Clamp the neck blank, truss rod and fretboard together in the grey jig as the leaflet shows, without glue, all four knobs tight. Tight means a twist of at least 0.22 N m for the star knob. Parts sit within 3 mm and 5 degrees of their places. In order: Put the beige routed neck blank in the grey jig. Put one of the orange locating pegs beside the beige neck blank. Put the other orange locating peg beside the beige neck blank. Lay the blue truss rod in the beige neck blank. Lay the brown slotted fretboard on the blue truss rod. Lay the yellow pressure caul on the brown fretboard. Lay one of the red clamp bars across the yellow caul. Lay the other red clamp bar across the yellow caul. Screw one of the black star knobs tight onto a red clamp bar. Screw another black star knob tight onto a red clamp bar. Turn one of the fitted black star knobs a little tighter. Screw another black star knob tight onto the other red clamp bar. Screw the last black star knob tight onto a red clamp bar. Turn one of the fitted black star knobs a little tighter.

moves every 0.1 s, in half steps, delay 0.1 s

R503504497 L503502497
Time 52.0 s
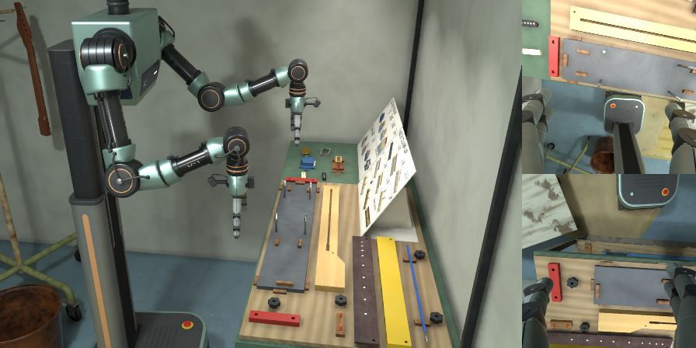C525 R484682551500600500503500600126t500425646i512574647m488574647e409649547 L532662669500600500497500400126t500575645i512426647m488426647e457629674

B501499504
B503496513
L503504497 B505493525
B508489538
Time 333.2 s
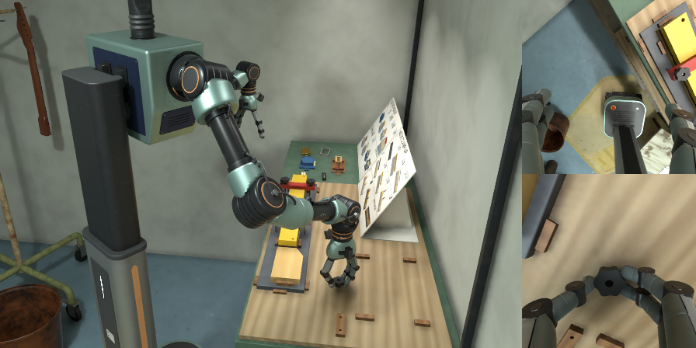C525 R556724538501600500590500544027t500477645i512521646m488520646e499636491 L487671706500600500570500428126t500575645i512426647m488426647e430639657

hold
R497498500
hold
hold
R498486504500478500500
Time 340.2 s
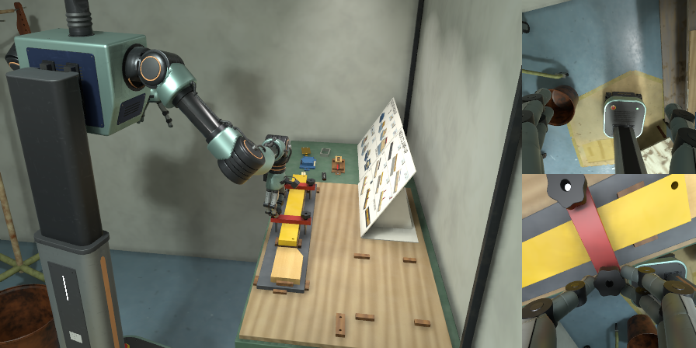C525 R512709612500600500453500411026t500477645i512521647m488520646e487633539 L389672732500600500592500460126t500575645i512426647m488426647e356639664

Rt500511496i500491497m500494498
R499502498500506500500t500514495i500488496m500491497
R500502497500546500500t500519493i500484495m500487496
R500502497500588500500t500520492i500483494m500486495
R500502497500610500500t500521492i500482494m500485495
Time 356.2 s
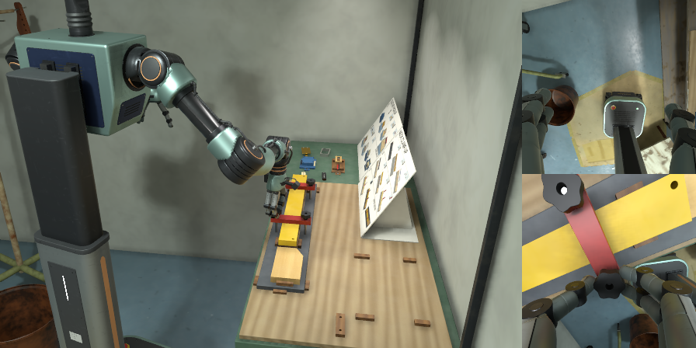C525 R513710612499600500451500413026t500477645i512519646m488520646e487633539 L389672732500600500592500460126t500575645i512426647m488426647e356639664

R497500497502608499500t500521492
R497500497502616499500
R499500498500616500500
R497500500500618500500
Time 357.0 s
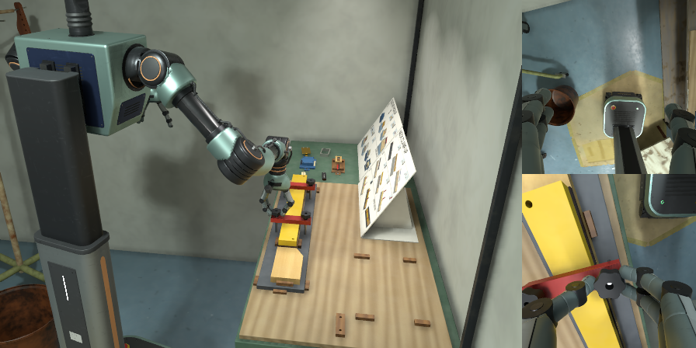C525 R513710612500600500416500555025t500477645i512519646m488520646e487633539 L389672732500600500592500460126t500575645i512426647m488426647e356639664

R497500500500618500500
R497500500500616500500
R497500500500616500500
R497500500500616500500
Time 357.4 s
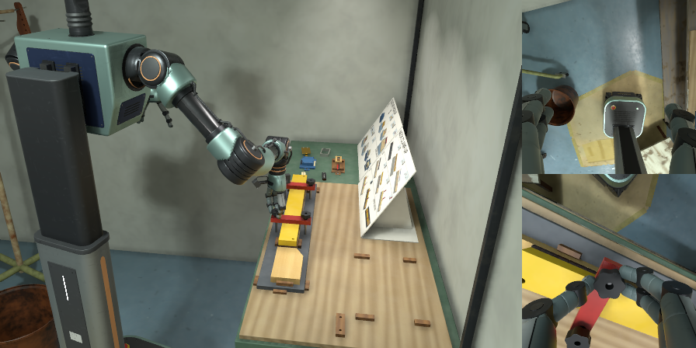C525 R512710612500600500485500599025t500477645i512519646m488520646e487633539 L389672732500600500592500460126t500575645i512426647m488426647e356639664

R497500500500618500500
R497500500500618500500
R499500498500616500500
R499500498500618500500
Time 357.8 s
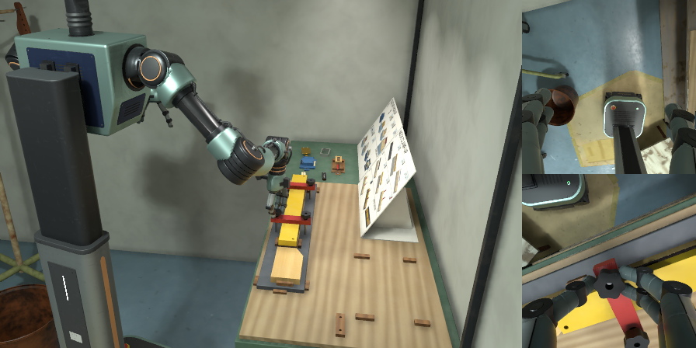C525 R512710612500600500556500583025t500477645i512519646m488520646e486633539 L389672732500600500592500460126t500575645i512426647m488426647e356639664

R499500498500618500500
R499500498499618498500
R499500498500618500500
R499500498500616500500
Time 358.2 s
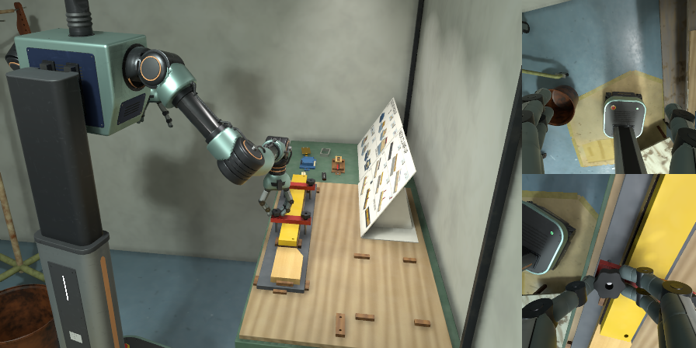C525 R512710612500600500599500511025t500477645i512519646m488520646e486633539 L389672732500600500592500460126t500575645i512426647m488426647e356639664

R499500498500618500500
R499500498500618500500
R499500498500616500500
R499500498500616500500
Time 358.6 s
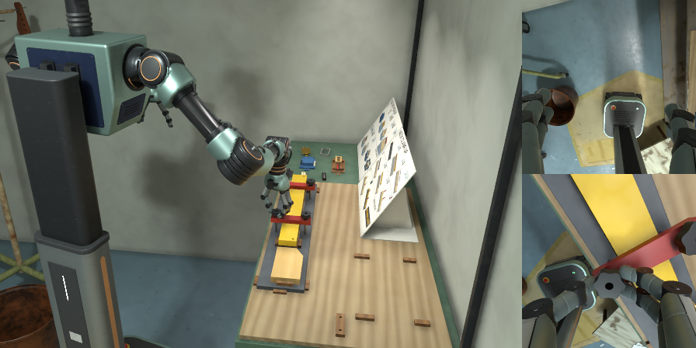C525 R513711612500600500574500433025t500477645i512519646m488520646e486633539 L389672732500600500592500460126t500575645i512426647m488426647e356639664

R499500498500616500500
R499500498500596500500
R499500498500552500500
hold
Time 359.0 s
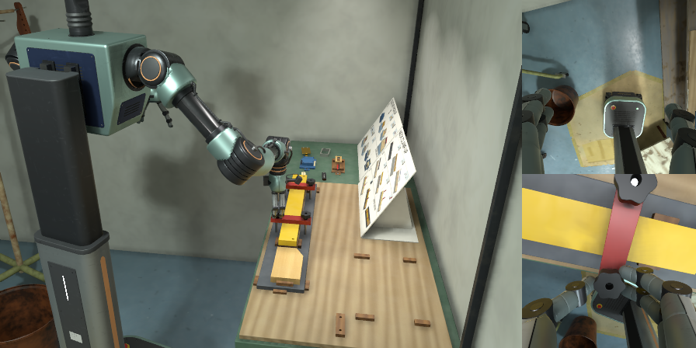C525 R513711612500600500505500400025t500477645i512519646m488520646e486633539 L389672732500600500592500460126t500575645i512426647m488426647e356639664

hold
Rt500517494i500487496m500486496
R497500500502496499500t500507498i500495499m500495499
R497500500502492499500t500499500i500501500m500501500
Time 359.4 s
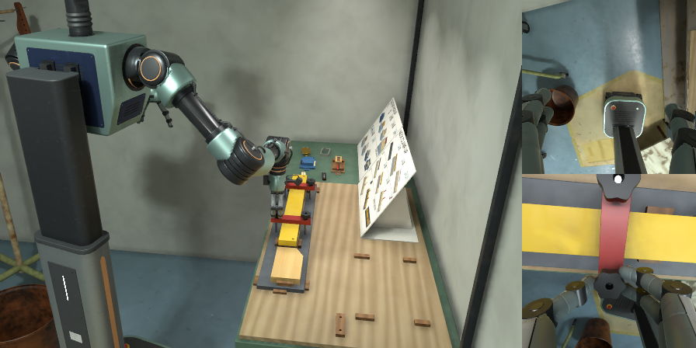C525 R513711612500600500498500400026t500477645i512520646m488520646e486633539 L389672732500600500592500460126t500575645i512426647m488426647e356639664

R497500500500484500500t500498500i500502500m500502500
R497502500500448500500t500497500i500503500m500503500
R497502500500408500500t500496500i500503500m500504500
R496502498500388500500t500496500i500506500m500506500
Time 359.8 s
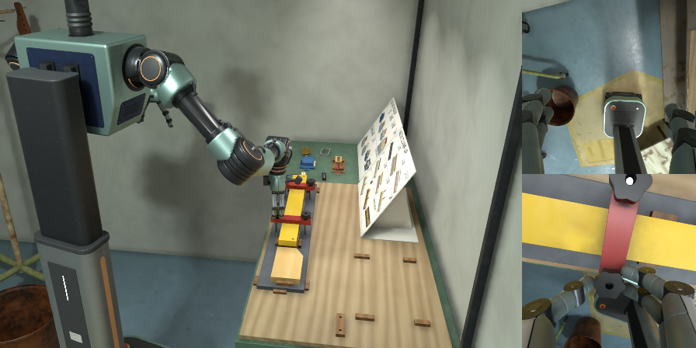C525 R513711612500600500524500403032t500474645i512523647m488523647e486633539 L389672732500600500592500460126t500575645i512426647m488426647e356639664

R496500498500384500500
R496500498502382499500
R497500497502386499500
R497500497500384500500i500501500
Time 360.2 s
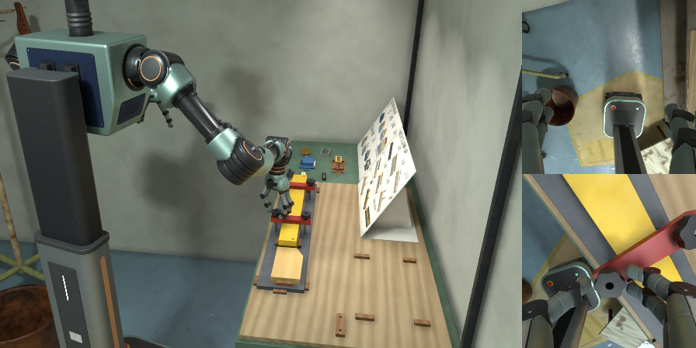C525 R512711612500600500583500444040t500471645i512528647m488528647e486633539 L389672732500600500592500460126t500575645i512426647m488426647e356639664

R497500497500384500500
R499500498500386500500
R499500498499384498500
R499502498500382500500
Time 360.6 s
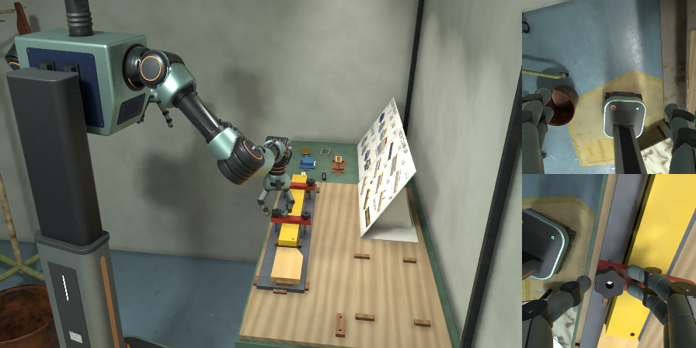C525 R513710612500600500594500535041t500471645i512528647m488528647e486633539 L389672732500600500592500460126t500575645i512426647m488426647e356639664

R497502497500384500500
R499500498500384500500
R499500498500386500500
R499500498500386500500
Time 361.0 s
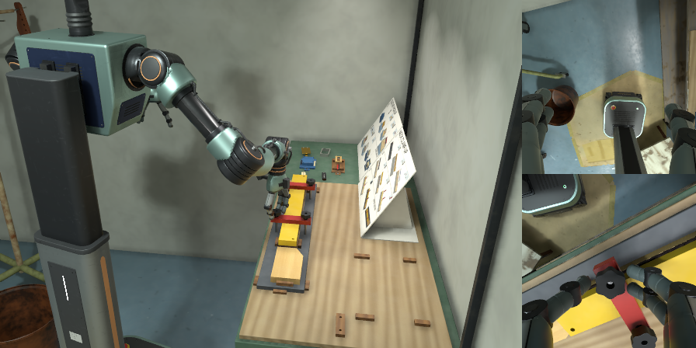C525 R513711612500600500537500593041t500471645i512528647m488528647e486633539 L389672732500600500592500460126t500575645i512426647m488426647e356639664

R499500498500384500500
R499500498500382500500
R499500498500382500500
R500500500502386499500
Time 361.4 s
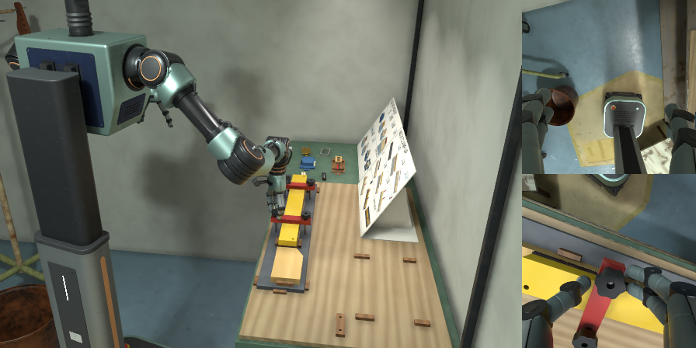C525 R513711612500600500464500593041t500471645i512528647m488528647e487633539 L389672732500600500592500460126t500575645i512426647m488426647e356639664

R498502501502384499500
R497502500500386500500
R497500500500384500500
R498500501500386500500
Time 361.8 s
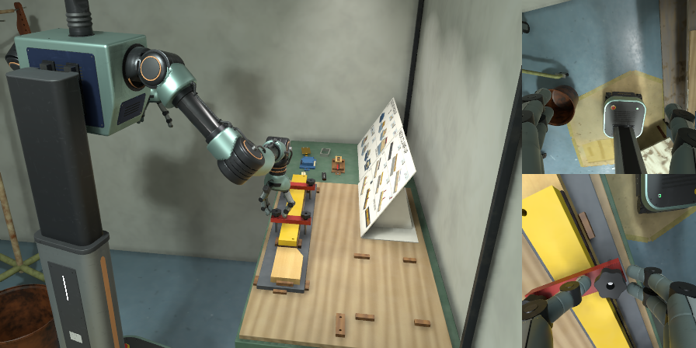C525 R513711612500600500404500526041t500471645i512528647m488528647e487633539 L389672732500600500592500460126t500575645i512426647m488426647e356639664

R497500500499384498500
R497500500499386498500
R497500500500384500500
R497500500500384500500
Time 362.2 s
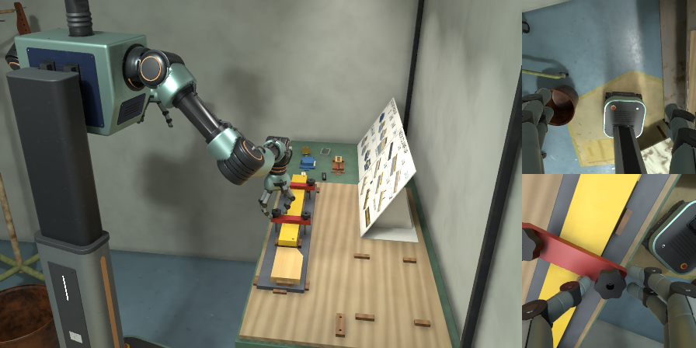C525 R513711612500600500410500455041t500471645i512528647m488528647e486633539 L389672732500600500592500460126t500575645i512426647m488426647e356639664

R497500500502418499500
R497500500500462500500
hold
hold
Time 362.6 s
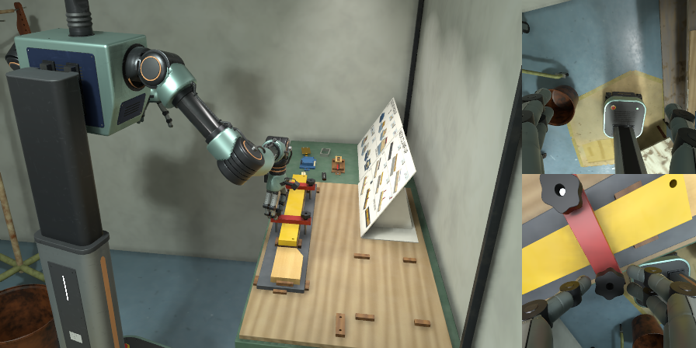C525 R513710612500600500451500413041t500471645i512528647m488528647e486634540 L389672732500600500592500460126t500575645i512426647m488426647e356639664

Rt500501500i500498500m500498500
Rt500505500i500495500m500495500
Ri500495500m500495500
Rt500505500i500495500m500495500
Rt500504500i500495500m500495500
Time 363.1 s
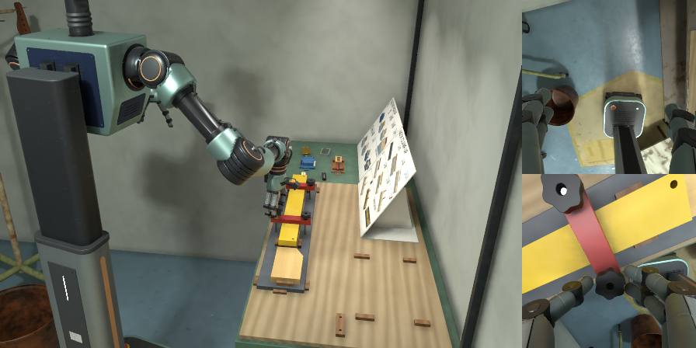C525 R513710612500600500450500413033t500474645i512525647m488525647e486634540 L389672732500600500592500460126t500575645i512426647m488426647e356639664

Rt500505500i500495500m500495500
Rt500499500i500498500m500499500
Rt500506498i500495498m500495498
Rt500515495i500489496m500489496
Rt500522491i500484494m500483494
hold
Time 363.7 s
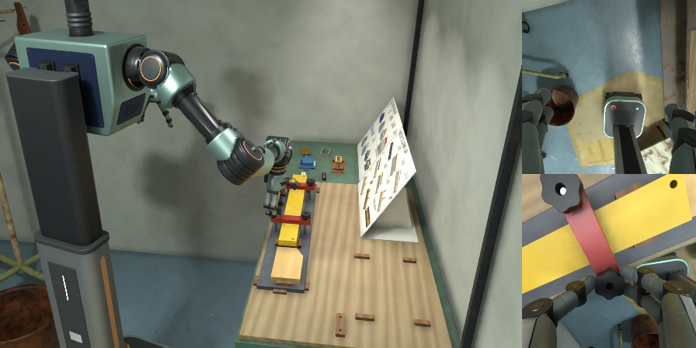C525 R513711612500600500450500413026t500477645i512520646m488521646e486634540 L389672732500600500592500460126t500575645i512426647m488426647e356639664

R499500498502534499500t500521491i500484494m500483494
R497500497502580499500
R497500497500608500500t500520492
R499500496500614500500
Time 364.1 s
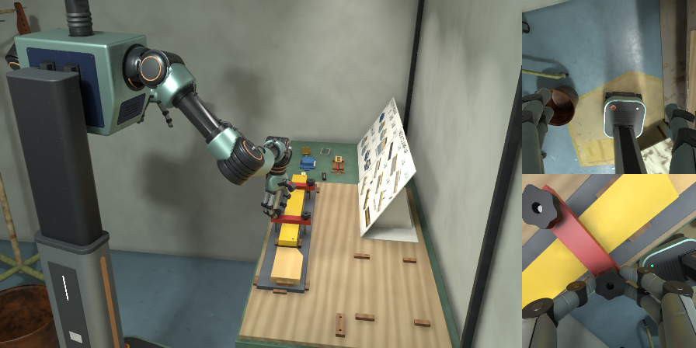C525 R513711612500600500422500437025t500478645i512520646m488521646e486633539 L389672732500600500592500460126t500575645i512426647m488426647e356639664

R497500497500618500500
R497500497500616500500
R497500497500616500500
R497500497500616500500
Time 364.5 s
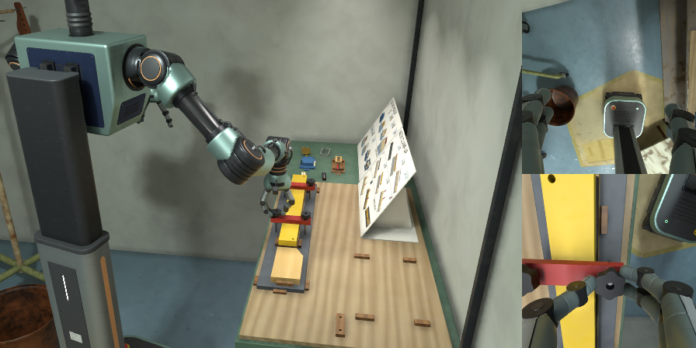C525 R513711612500600500401500516025t500478645i512520646m488521646e487633539 L389672732500600500592500460126t500575645i512426647m488426647e356639664

R496500495500616500500
R496500495500618500500
R496500495499618498500
R496500495499616498500
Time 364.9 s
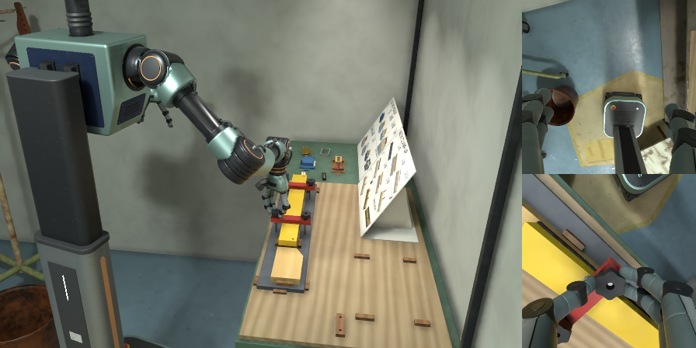C525 R513711612500600500447499585025t500478645i512520646m488521646e487632539 L389672732500600500592500460126t500575645i512426647m488426647e356639664

R497500497500618500500
R496500498500616500500
R496500498500616500500
R496500498500616500500
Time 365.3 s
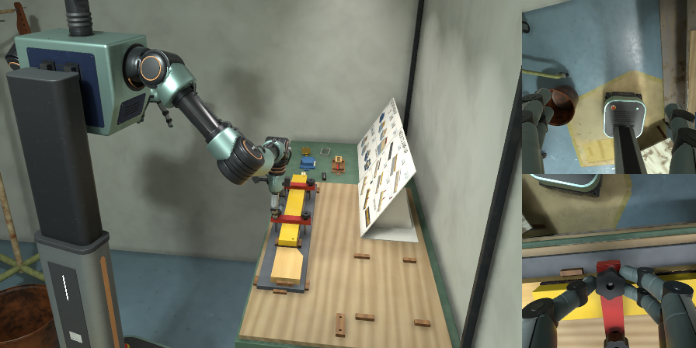C525 R512711612500600500538500592025t500478645i512520646m488521646e486633539 L389672732500600500592500460126t500575645i512426647m488426647e356639664

R496500498500618500500
R496500498500618500500
R496500498500618500500
R496500498500618500500
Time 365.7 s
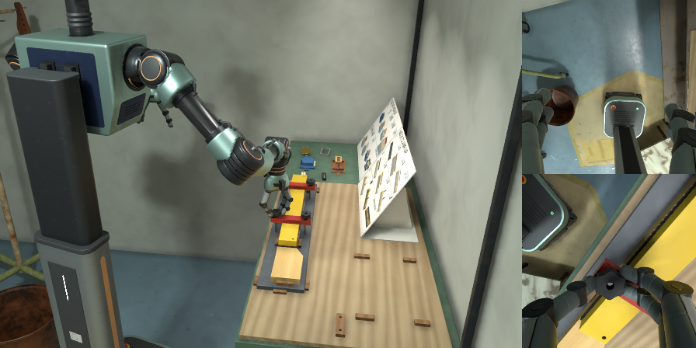C525 R512711612500600500591500542025t500478645i512520646m488521646e486633539 L389672732500600500592500460126t500575645i512426647m488426647e356639664

R496500498500618500500
R497500500500616500500
R497500500501616502500
R499500498501616502500
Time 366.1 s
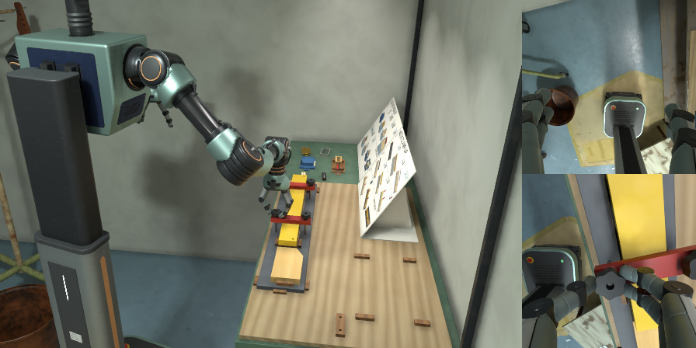C525 R512711612500600500586500450025t500478645i512520646m488521646e486634539 L389672732500600500592500460126t500575645i512426647m488426647e356639664

R499500498500616500500
R499500498500618500500
R499500498500616500500
R499500498500598500500
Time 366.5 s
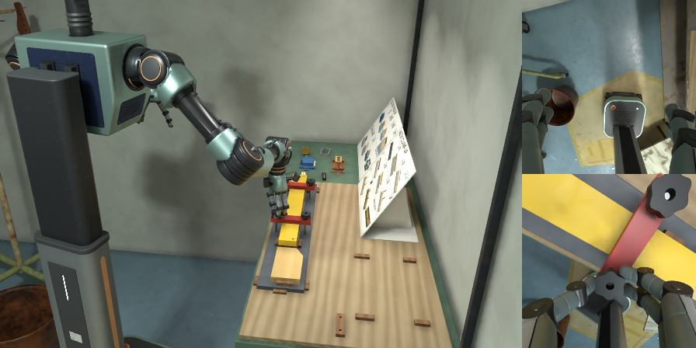C525 R513711612500600500531500405025t500478645i512520646m488521646e486634539 L389672732500600500592500460126t500575645i512426647m488426647e356639664

R499500498500554500500
hold
hold
R496500498t500517494i500488496m500486496
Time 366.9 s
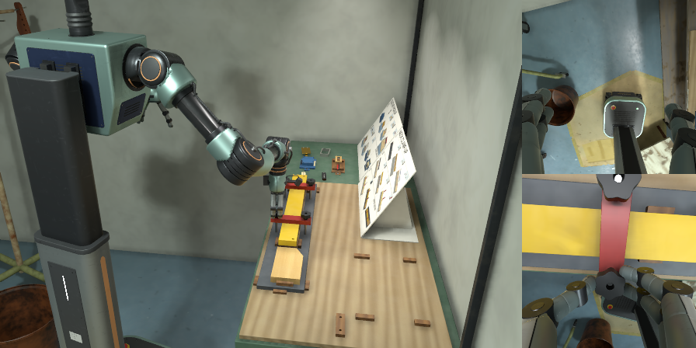C525 R513711612500600500497500400025t500478645i512520646m488521646e486634540 L389672732500600500592500460126t500575645i512426647m488426647e356639664

R496500498500498500500t500507498i500495499m500495499
R496500498500494500500t500499500i500501500m500501500
R496500498500482500500t500498500i500502500m500502500
R496502498502446499500t500497500i500503500m500503500
R496502498502408499500t500497500i500504500m500504500
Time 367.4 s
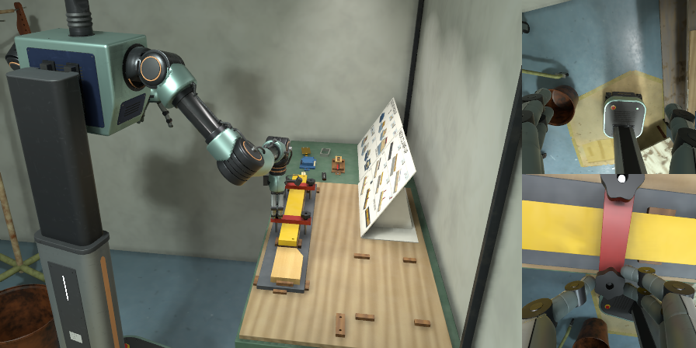C525 R513711612500600500503500400029t500476645i512522646m488522647e486634540 L389672732500600500592500460126t500575645i512426647m488426647e356639664

R497500497500388500500t500495500i500505500m500505500
R497500497500386500500m500504500
R499500498500386500500t500498500i500503500m500503500
R497500500500386500500
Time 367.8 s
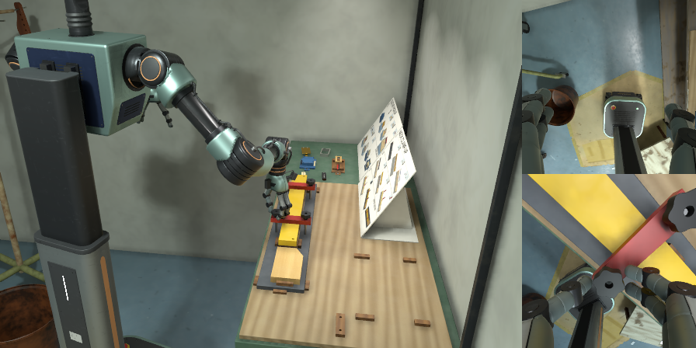C525 R512711612500600500569500428039t500471645i512527646m488527647e486633539 L389672732500600500592500460126t500575645i512426647m488426647e356639664

R497500500502382499500
R497500497502382499500
R497500497500384500500
R497502497499384498500
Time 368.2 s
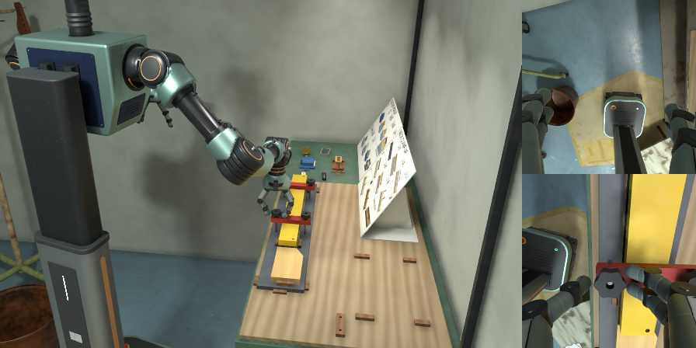C525 R512711612500600500599500514040t500470645i512528646m488528647e486633539 L389672732500600500592500460126t500575645i512426647m488426647e356639664

R499502498500386500500
R499500498500382500500
R499500498500384500500
R499500498500386500500
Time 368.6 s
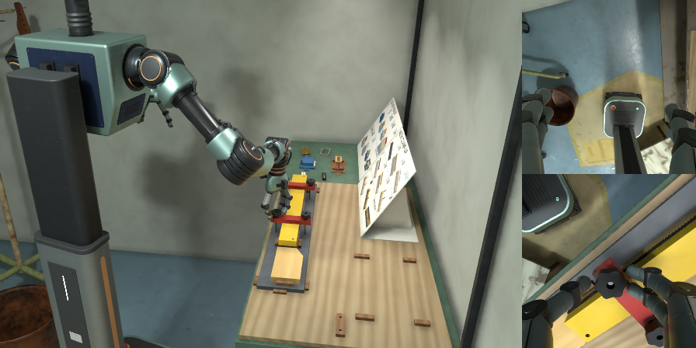C525 R512711612500600500564500577040t500470645i512528646m488528647e486633539 L389672732500600500592500460126t500575645i512426647m488426647e356639664

R499500498500384500500
R499500498500386500500
R499502498502382499500
R499502498502384499500
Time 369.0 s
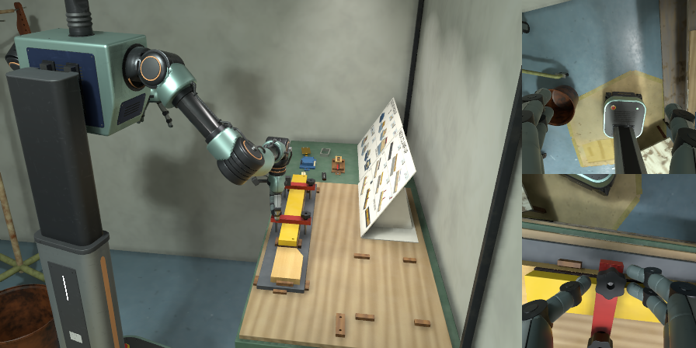C525 R512711612500600500485500599040t500470645i512528646m488528647e486633539 L389672732500600500592500460126t500575645i512426647m488426647e356639664

R499500498499386498500
R500500500499386498500
R498500501500386500500
R498500501500384500500
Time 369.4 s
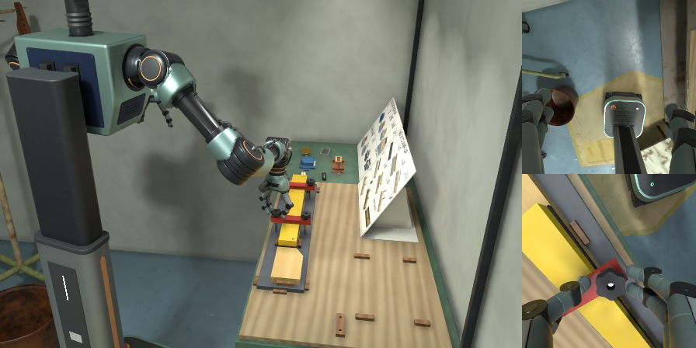C525 R513711612500600500416500555040t500470645i512528646m488528647e486633539 L389672732500600500592500460126t500575645i512426647m488426647e356639664

R497500500500386500500
R497500500500386500500
R497500500500386500500
R497500500500386500500
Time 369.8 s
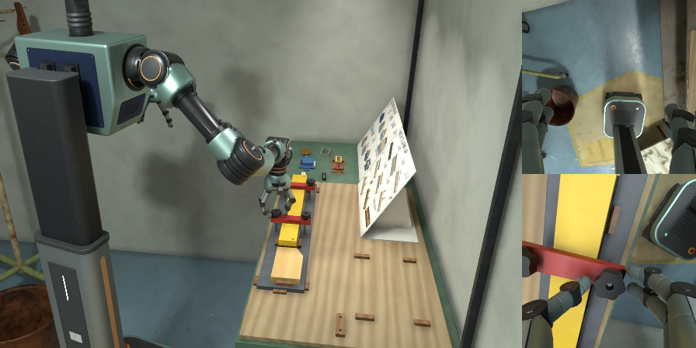C525 R513711612500600500403500474040t500470645i512528646m488528647e486633539 L389672732500600500592500460126t500575645i512426647m488426647e356639664

R497500500502388499500
R497500500502416499500
R497502500500462500500
hold
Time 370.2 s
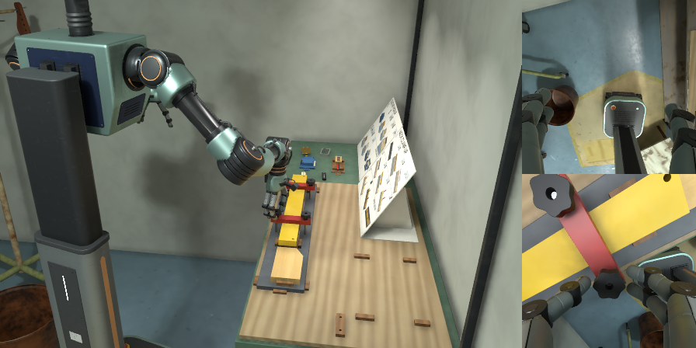C525 R513711612500600500450500414040t500470645i512528646m488528647e486633539 L389672732500600500592500460126t500575645i512426647m488426647e356639664

hold
Rt500501500i500499500m500498500
Rt500505500i500495500m500495500
Rm500495500
Rt500505500i500495500m500495500
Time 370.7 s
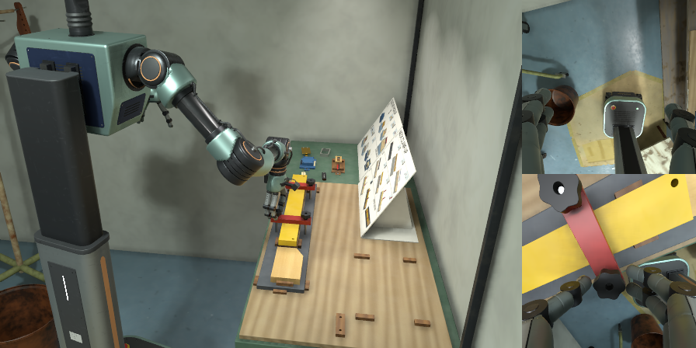C525 R513711612500600500450500413038t500472645i512527646m488527647e486634539 L389672732500600500592500460126t500575645i512426647m488426647e356639664

Rt500505500i500495500m500495500
Rt500499500i500495500m500495500
Rt500499500i500495500m500495500
Rt500508497i500495498m500494498
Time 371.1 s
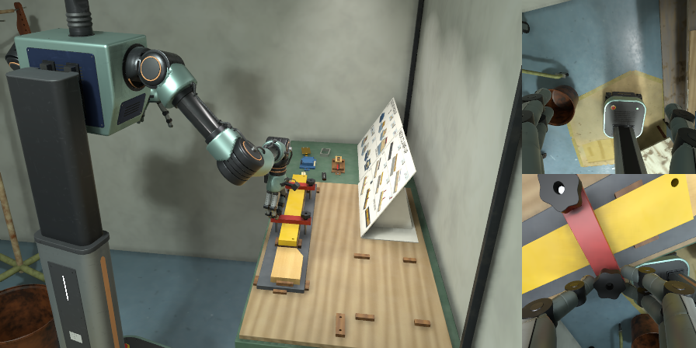C525 R513711612500600500450500413029t500475646i512521647m488521647e486634539 L389672732500600500592500460126t500575645i512426647m488426647e356639664

Rt500521492i500488495m500487495
Rt500530487i500481492m500480492
Rt500530486i500480492m500479491
R499498498500532500500t500529487m500478491
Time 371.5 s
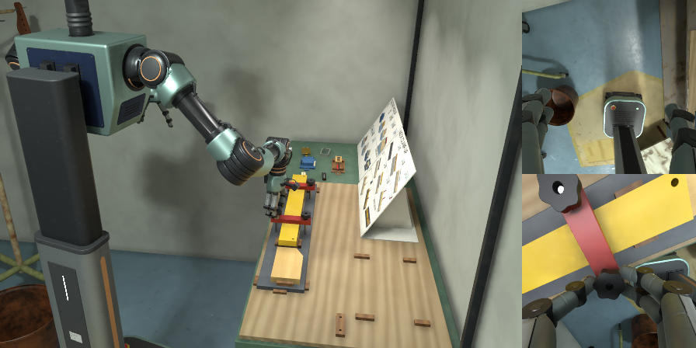C525 R513711612500600500450500413024t500478645i512519646m488520646e486634540 L389672732500600500592500460126t500575645i512426647m488426647e356639664

R497498497500578500500i500479492
R497500497500604497500
R497500497500610497500
R497498497500614500500
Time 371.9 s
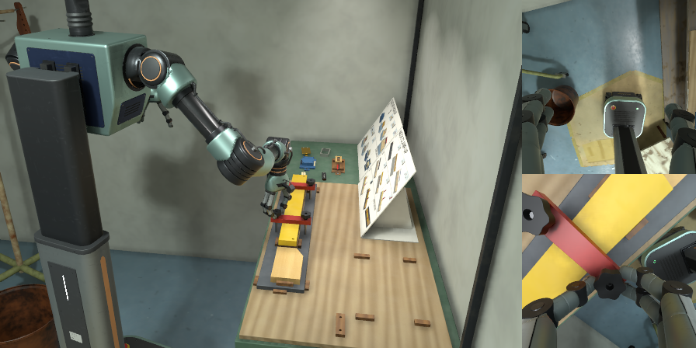C525 R513711612500600500417500444024t500478645i512519646m488520646e486634539 L389672732500600500592500460126t500575645i512426647m488426647e356639664

R497498497500612500500
R497500497500614500500
R496500498500614500500
R496498498500612500500
